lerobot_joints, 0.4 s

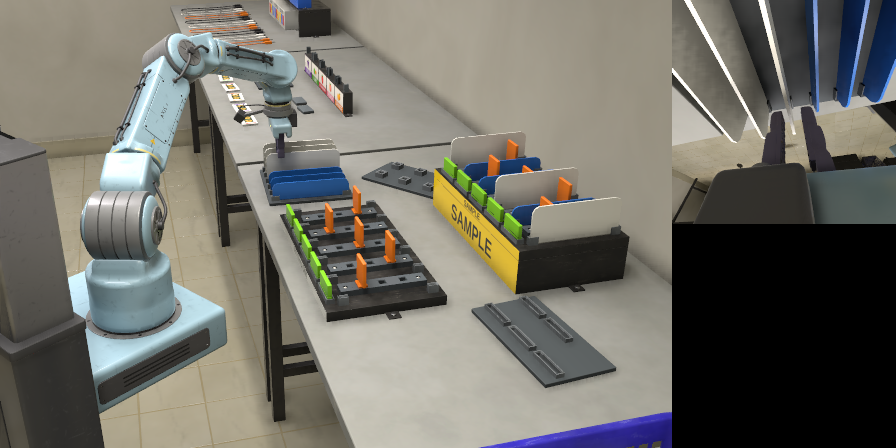R joints -40 59 -40 63 12 83 15, 666 248 89, 0 0 -100, -60 -80 0, 18. Torso joints 467. Base. Camera -619 -1114 765, 67 61 -42, 67 -74 -1
{"j1.pos": -39.9, "j2.pos": 58.7, "j3.pos": -40.0, "j4.pos": 62.9, "j5.pos": 11.9, "j6.pos": 82.8, "j7.pos": 15.2, "grip.pos": 25, "t1.pos": 466.9, "forward.pos": 0.0, "left.pos": 0.0, "turn_left.pos": 0.0}

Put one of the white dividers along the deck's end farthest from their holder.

{"j1.pos": -40.1, "j2.pos": 59.3, "j3.pos": -39.7, "j4.pos": 64.6, "j5.pos": 13.3, "j6.pos": 80.2, "j7.pos": 15.4, "grip.pos": 25, "t1.pos": 466.9, "forward.pos": 0.0, "left.pos": 0.0, "turn_left.pos": 0.0}
